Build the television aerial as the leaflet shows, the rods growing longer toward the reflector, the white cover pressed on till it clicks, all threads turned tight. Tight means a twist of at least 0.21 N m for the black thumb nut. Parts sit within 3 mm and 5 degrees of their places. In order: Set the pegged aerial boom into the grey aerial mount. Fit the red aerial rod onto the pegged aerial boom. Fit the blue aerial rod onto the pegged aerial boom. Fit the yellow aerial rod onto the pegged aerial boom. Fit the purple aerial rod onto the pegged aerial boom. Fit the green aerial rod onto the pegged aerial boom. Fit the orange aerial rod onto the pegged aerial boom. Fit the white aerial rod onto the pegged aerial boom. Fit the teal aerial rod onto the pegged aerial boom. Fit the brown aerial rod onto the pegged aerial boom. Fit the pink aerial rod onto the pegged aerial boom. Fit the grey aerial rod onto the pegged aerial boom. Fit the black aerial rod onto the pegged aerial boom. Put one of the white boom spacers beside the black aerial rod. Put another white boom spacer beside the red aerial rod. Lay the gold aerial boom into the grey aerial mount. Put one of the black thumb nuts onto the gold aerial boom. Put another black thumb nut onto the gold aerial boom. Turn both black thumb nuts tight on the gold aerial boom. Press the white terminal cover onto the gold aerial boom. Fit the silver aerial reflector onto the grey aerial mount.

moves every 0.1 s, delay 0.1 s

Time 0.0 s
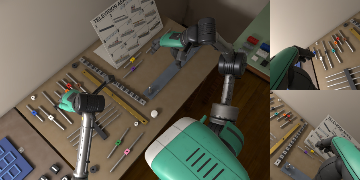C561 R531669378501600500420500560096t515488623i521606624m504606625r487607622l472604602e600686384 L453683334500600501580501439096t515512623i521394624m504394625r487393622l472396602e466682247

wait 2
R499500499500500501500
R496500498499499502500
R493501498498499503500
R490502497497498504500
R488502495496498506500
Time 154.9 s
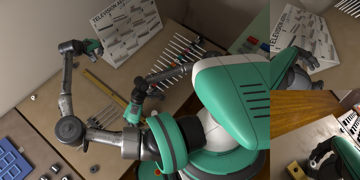C561 R501755345498600497467497406015t515531624i524561626m506561626r490541566l479539560e587703395 L453717415504600508452509413030t515476625i523431625m506430625r490460566l479461559e448682311

Rt500499500i500498500m500494500 L455516481500465500500
Ri500499499m500494499 L459515483500464500500
Rt501506498i499496498m500498498r500500499 L463514485500464500500
R501499501t501515496i499493498m500498498r500500497l501501498 L465512487500464501500
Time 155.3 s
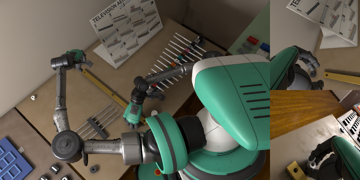C561 R501755345498600497467497406012t515530625i524558626m506555626r490541566l479539560e587703395 L435723407501600509498509400030t515476625i523431625m506430625r490460566l479461559e447683298

R503490504t501514497 L466512487500464501500
R506479508t500513496i499493498m500496498r500500497l501500497 L467512487500464501500
R513468517i498492497m500494497r500500497l500500497e514483513 L468512487500464501500
R521463527500502500500t501512496i498491497r500500497e524480518 L468511487500464501500
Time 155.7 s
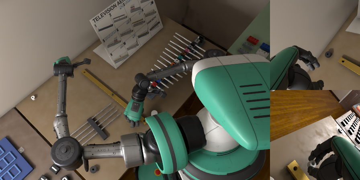C561 R502751347498600497467497406009t515534624i524558626m506557625r490541563l479540558e588702396 L422728403497600509540509409030t515476625i523431625m506430625r490460566l479461559e447683293

R529469541500511500500t501513496r500500497l500500498e541483523 L467511488500464501500
R536480549500521499500t502516495i498491497m499494497r500500497l501501498e557488524 L467512488500464501500
R539489553500530499500t502517495i498490497m499493497l501501498 L467512488500464502500e499501516
R539493551500535499500t502517494i498490496r500501497l500501498 L466512487499464502500e499499523
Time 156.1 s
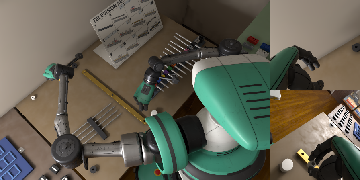C561 R515738364497600498449497414008t515534624i524557626m506557625r490541559l479540554e604695405 L407733397493600506583509445030t515476625i523431625m506430625r490460566l479461559e447684295

R536494548500538499500l500500498 L463511486499463501500
R534495545500538499500l500501498 L461513485500463501500
R532495543500538499500 L458515484500464501500
R531496542500538499500r499501499l500501499 L455517483499466501500
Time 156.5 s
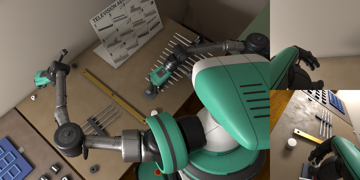C561 R529736384496600499413496451007t515535624i525557625m506557625r490541557l479541552e631691408 L392739391490599502599510492030t515476625i523431625m506430625r490460566l479461559e447685304

R529496541500538500500e544486490 L455518483499475501500
R529496540500538500500e539486488 L459519484499485501500
R529495539500538500500 L468516488
R529495538500538499500 L480513492500498501500
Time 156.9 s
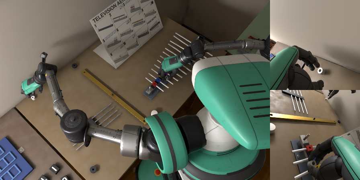C561 R541734401496600500400496502007t515535624i525557625m506557625r490542556l478542551e650686405 L374746384490599498597510523030t515476625i523431625m506430625r490460566l479461559e449688317

R529496538500538499500 L491508496
R529496539500539500500 L497503499
R529496541500539500500
R530496541500538499500e509496495
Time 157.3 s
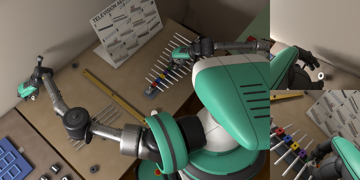C561 R551732415496600501412496547007t515535624i525557625m506557625r490542556l478542551e661684400 L370749382490599498597511523030t515476625i523431625m506430625r490460566l479461559e450690320

R531495543500538499500e505494497
R532495544501538499500
R534495547501539499500t501515495i497489496r500501499
R536495550501538499500
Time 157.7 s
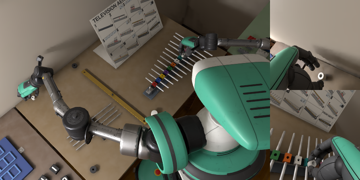C561 R566730434497600503454496589007t515535624i525557625m506557625r490542556l478542551e664683398 L370749382489599498597511523030t515476625i523431625m506430625r490460566l479461559e450690320

R538495553500536499500
R539496553500531499500e495496503
R536499550500520499500
R532504545
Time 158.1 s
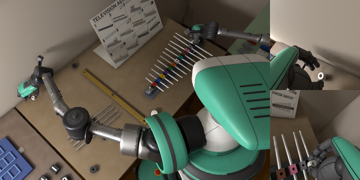C561 R579729453498600504495496600007t515534624i525557626m506557625r490543556l478542551e663682398 L370749382489599498597511523030t515476625i523431625m506430625r490460566l479461559e450690320

R524509533
R517510521
R508507510
hold
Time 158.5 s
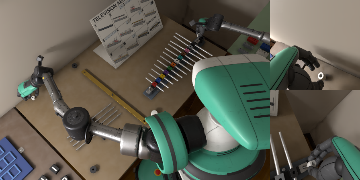C561 R590731468499600504502496600007t515534624i525557626m506557625r490543556l478542551e665683398 L370749382489599498597511523030t515476625i523431625m506430625r490460566l479461559e450690320

hold
hold
hold
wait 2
R499500499
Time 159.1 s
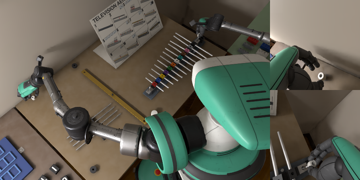C561 R590732468499600504502496600007t515534624i525557626m506557625r490543556l478542551e665683398 L370749382489599498597511523030t515476625i523431625m506430625r490460566l479461559e450690320

hold
hold
hold
R501501500i496488495 L500505500
R501503500 L500511499500499500500
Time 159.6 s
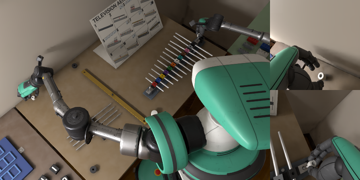C561 R590732468499600504502496600007t515534624i525557626m506557625r490543556l478542551e664684398 L370749382489599498597511523030t515476625i523431625m506430625r490460566l479461559e450690320

R501504500 L500514499
R501504500 L500512499
R501505499 L500507500
R500506499
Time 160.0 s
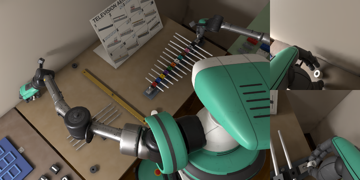C561 R590734468499600504502496600008t515534624i523557626m506556625r490543556l478542551e665684397 L370754382489599498597511524030t515476625i523431625m506430625r490460566l479461559e451692322

hold
hold
hold
R500505500
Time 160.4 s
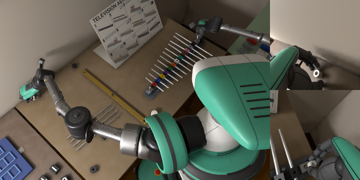C561 R590735468499600504502496600008t515534624i523557626m506556625r490543556l478542551e665685397 L370754382489599498597511524030t515476625i523431625m506430625r490460566l479461559e451692322

R500510499 Lt501500499
R500514499
R500514499500500501500
R500512499
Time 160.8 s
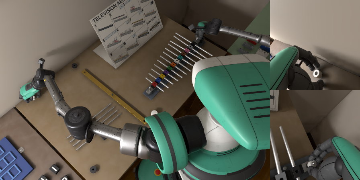C561 R590738468499600504502496600008t515534624i523557626m506557625r490543556l478542551e665686397 L370755382489599498597511524030t515475624i523431625m506430625r490460566l479461559e451692322

R500509499 Lt500500501
hold
hold
Rt500515495
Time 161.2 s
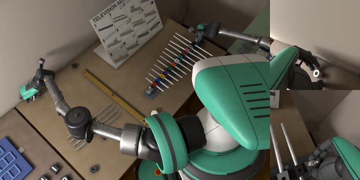C561 R590742468498600504502496600008t515534624i523557626m506557625r490543556l478542551e665687397 L370754382489599498597511524030t515475625i523431625m506430625r490460566l479461559e451692322

hold
hold
Rt500508498i499494498m500497499 Lt500494500i500505500m500505500
Rt501500500i500500501m500499500
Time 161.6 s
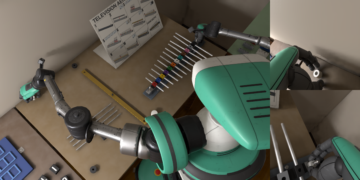C561 R590742468498600504502496600008t515534624i523557626m506557625r490543556l478542551e665687397 L370754382489599498597511524029t515475625i523431625m506430625r490460566l479461559e451692322

Rt500499500i500501500m500501500 L500501500t500494500i500505500m500505500
Rt500498500i500501500m500502500e499496501 Lt500495500i500506500m500505500
R500501500t500498500i499502499m500502499 Lt500495500i500505500m500505500
Rt500496500i499502499m500503499 Lt500495500i500506500m500505500
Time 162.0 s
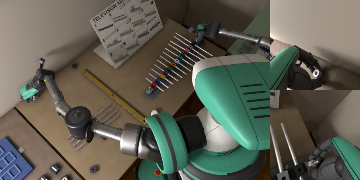C561 R590742468498600504502496600011t515533624i524559626m505559626r490543556l478542551e665687397 L370755382489599498597511524015t515468625i524439626m506437625r490460566l479461559e451692322

Rt501490500i500510499m500510499r500499504l500499503 Lt500494500i500506500m500505500
Rt501489500i500510499m501510500r500499503 Lt500499500i500504500m500500499
Ri500507500m501506500r500498507l501498506 Lt500492497i499503498m500503498r500500499
Rt500498500i500501500r500499504 Lt501485495i499505497m500506497r500500497l500500498
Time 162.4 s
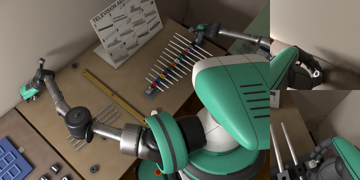C561 R590743468498600504502496600027t515525624i523567625m506567625r490542558l478541553e665686397 L370754382489599498597511524011t515467626i524442626m506440626r490460566l479461559e451692322

Rt500503500m500499500l500500503 Lt502480493i498507497m500508497l501500497
Rr500500502l500500502 Li498508497r500500497
Rr500500502l500500502 Li498509497m500509497r500500497l501499497
Rr500500502 Lt501484494m499509496r500500497
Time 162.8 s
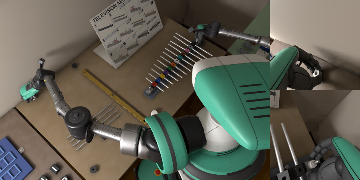C561 R590742468498600504502496600028t515525624i523568625m506568625r490541563l478540558e665686397 L370755382489599498597511524008t515464624i523442625m506440625r490460562l479461557e451692322

Rr500500502 Lr500500497l500500498
Lr500500497l500500498
hold
Lr500499498l500499498
R500497500
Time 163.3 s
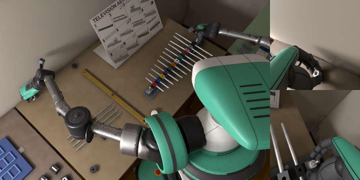C561 R590742468498600504502496600028t515525624i523568625m506568625r490541565l478540559e665686397 L370755382489599498597511524008t515464624i524442625m505440625r490460559l479460553e451692322

R500494500
R500488500 Lr499499499l500499499
R500481500
R500476500
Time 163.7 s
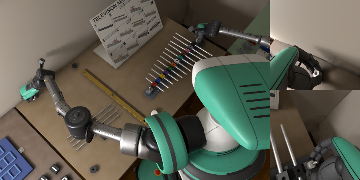C561 R590741468498600504502496600028t515525624i523568625m506568625r490541566l478540559e665686397 L370755382489599498597511524008t515464624i524442625m505440625r491459557l479459552e451692322

R500475499 Lr500499499l500499499
R500476500 L505496500
R500479500 L513490500
R500482500 L527484503
